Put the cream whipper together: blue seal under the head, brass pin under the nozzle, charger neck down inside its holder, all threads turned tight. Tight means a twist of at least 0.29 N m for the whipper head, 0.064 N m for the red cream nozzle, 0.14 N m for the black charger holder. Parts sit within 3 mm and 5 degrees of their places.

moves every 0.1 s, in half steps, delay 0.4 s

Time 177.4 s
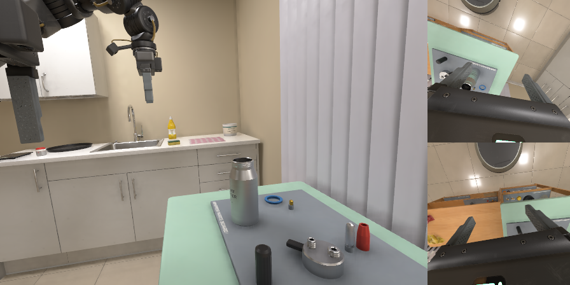C509 R452506297500600500472500596110e448404240 L453492410500600500471500596110e391418420

hold
B501500503
B505500512
B510500525
L502502504 B516501538
L501504506 B521501549
B524501558
R500500504 B527502566
L498498501 B531502573
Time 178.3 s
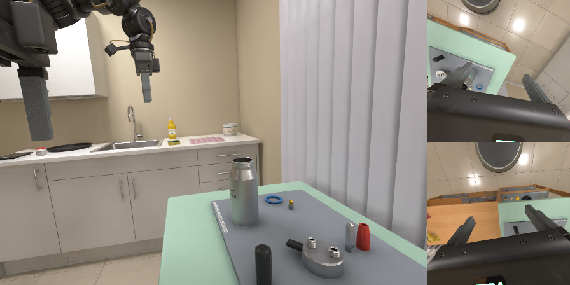C509 R454506301500600500467500594110e451404244 L450492415500600500467500594110e389417422

B533502577
L499500503 B534502580
L499502503 B533503581
R499500503 B533503579
B531502574
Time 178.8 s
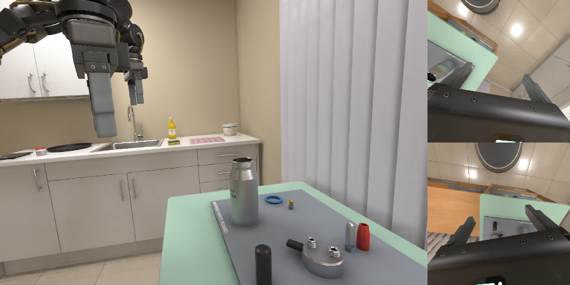C509 R462506330500600500447500584110e471404271 L432492439500600500446500584110e372418431

B529502568
B526502562
L503498497 B523501554
R501500497 B518501541
B512501530
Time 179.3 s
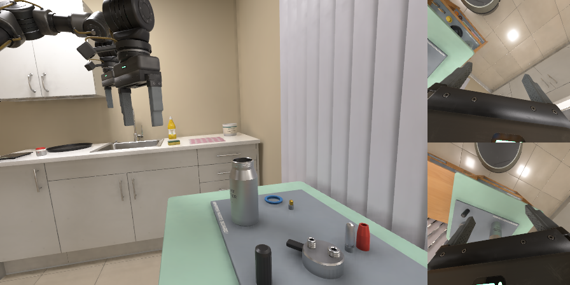C509 R462507366500600500425500566110e488404312 L402492462500600500425500566110e347418437

B507501518
R499498494 L502496495
R501498493
hold
L502500499
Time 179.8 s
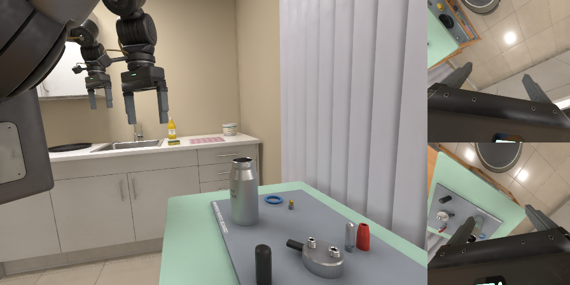C509 R458507386500600500415500553110e492404340 L383492472500600499415500553110e330418437

hold
hold
hold
hold
hold
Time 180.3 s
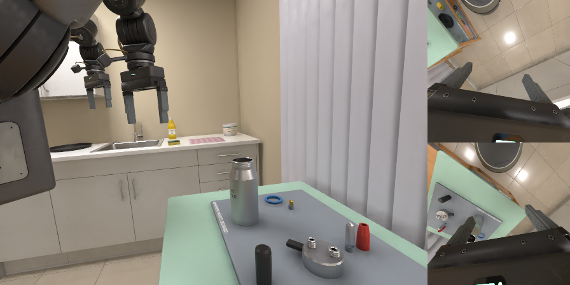C509 R458506385500600500415500553110e492404340 L384492471500600500415500553110e331418437

hold
hold
R519506507500504500496 L515510489500510496500
R540512515500508500488 L534522473501522493500
R569522525500514500500 L561540452502544486500
R592528532500520500490 L581554438505564478500
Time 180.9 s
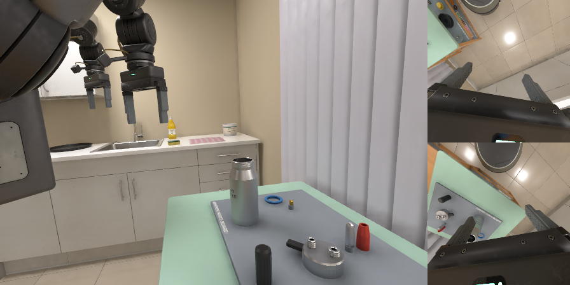C509 R458506385500600500415500553110e492404340 L384492471500600500415500553110e331418437

R610534537500528500500 L596564427511586471500e488536526
R614536542500534500490 L603566423517598466500e495538527
R615536544502538499500e561556512 L603562422524606462500e502540528
R617536543501542497491e564566514 L599560423530608460500e505546531
R616536541499544498500e555562514 L592556428539606460500e512548532
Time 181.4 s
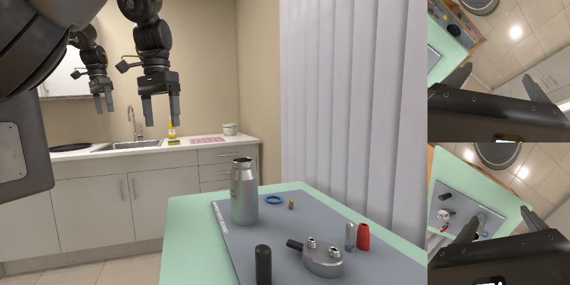C509 R469510389500600500420500560089e498408341 L393499463508600500432506573110e329421440

R619538542500546500491 L591554431546606461500e522552534
R617538543502546499500e540562519 L589550435552602460500e533556533
R617536543501548497491e535564523 L585550436559598461500
R617538543501548497500 L584548434567594460500
R615542544501548497491 L582548435572588460500
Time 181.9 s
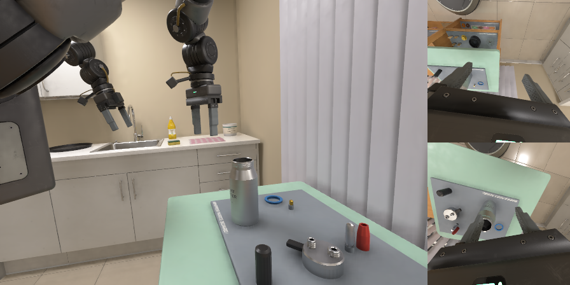C509 R497519399500600500443500582070e512421344 L417514446538592502511494599110e331431447

R603556541502546499500 L580546439575580463500
R592570537502544499491 L577546442580576463500
R570584527500538500500 L573542444581566465500e549626524
R553590519501534497500 L568540447577556466500e541638516
R535590514501530497492 L564536448574548470500e535644508
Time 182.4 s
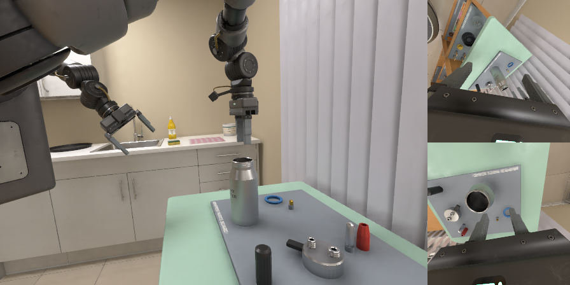C509 R525528409500600500478500598043e519435350 L438526430566575502565441548110e342446455

R525588511502526499500 L563536451572542471500e526656499
R516586510502524499500 L561536452573538473500e526664484
R512582508502520499500 L560540454571534473500e527658472
R507574506502516499500 L564540453571530473500e539644460
R505568502500514500500e501564511 L567542449573526473500e549634449
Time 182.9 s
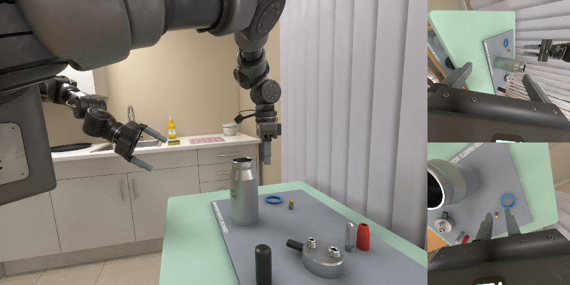C509 R541547416500600499510501600026e521454359 L455536417585553502551420468110e353476460

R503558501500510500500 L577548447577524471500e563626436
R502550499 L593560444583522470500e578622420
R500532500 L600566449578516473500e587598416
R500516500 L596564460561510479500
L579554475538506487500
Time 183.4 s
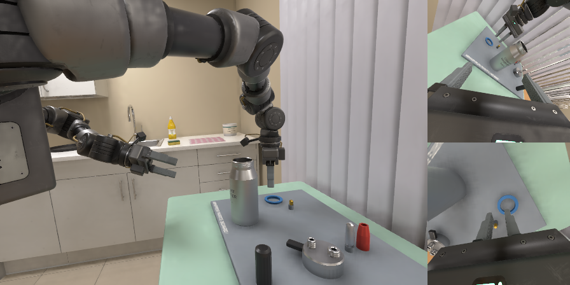C509 R544566417500600500526500597026e521470363 L471545405595532502520449417110e363510454

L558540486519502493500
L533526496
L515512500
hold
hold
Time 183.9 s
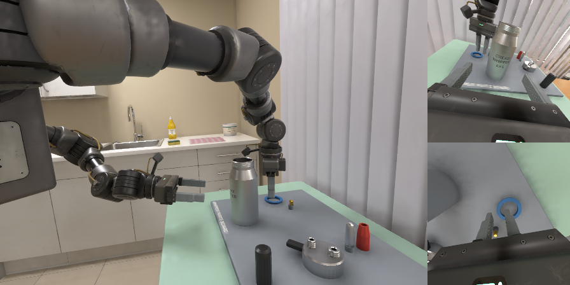C509 R545574417500600500528500596026e521477365 L493559395599513502503497400110e381530437

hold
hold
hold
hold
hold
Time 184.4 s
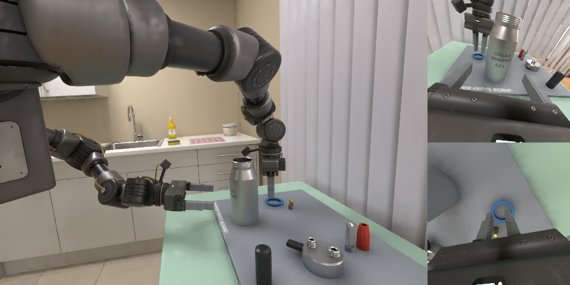C509 R544574417500600500528500596026e521477365 L497562394599512503503500400110e384532433

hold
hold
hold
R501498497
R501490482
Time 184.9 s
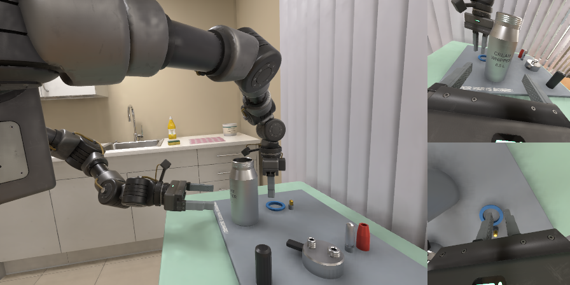C509 R544574417500600500528500596026e521477365 L497562394599512503503500400110e384532433

R498482461500498500500
R497480437500496500500 L500500500
R496486425500496500500
R497504442
R496520469500498500500
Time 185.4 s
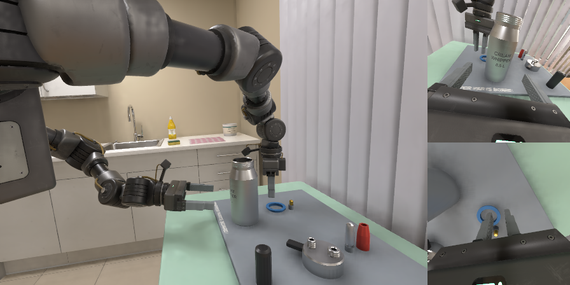C509 R544573416500600500528500596026e522476364 L497562394599512503503500400110e384532433

R498522490
hold
hold
hold
hold
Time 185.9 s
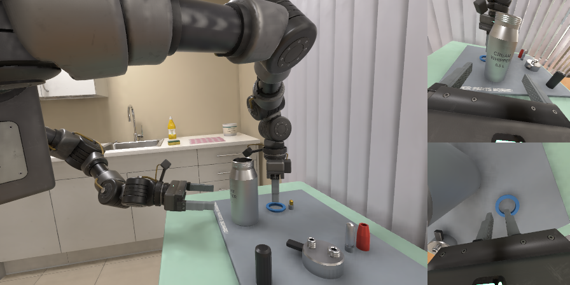C509 R544572403500600500525500597026e531470351 L497562394599512503503500400110e384532433

hold
R501518502 L516502501
R501534502 L533502500
R500542500 L555502499
R502536499 L570502498
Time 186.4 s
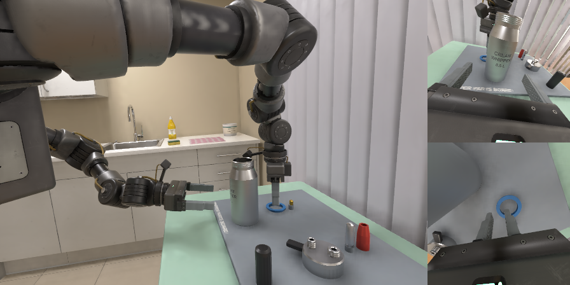C509 R544573403500600500525500597026e532471351 L497562394599512503503500400110e384532433

L580502501
R500508500 L580500501
L569498501498500501500
L555498501
L543500502
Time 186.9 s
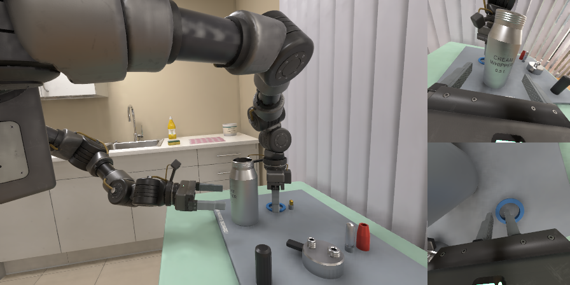C509 R544580403500600500525500597026e531476353 L506563395599512502502500400110e390532429

L529500502
L515500500
hold
hold
R500498500500500500483 L500498500500500500460
